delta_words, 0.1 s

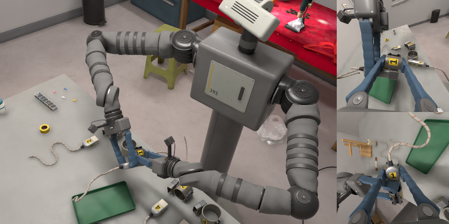R -62 973 743, 34 71 -62, -67 65 37, 39. L -29 976 789, -71 38 59, 70 43 57, 38. Camera 1956, 6 69 72, 100 -8 0

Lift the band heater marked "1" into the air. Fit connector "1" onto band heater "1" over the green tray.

R right 12 down 11 away 8 tipaway 2 ccw 1 tipright 1 close 11 L left 9 up 11 near 12 tipnear 3 tipleft 3 close 9
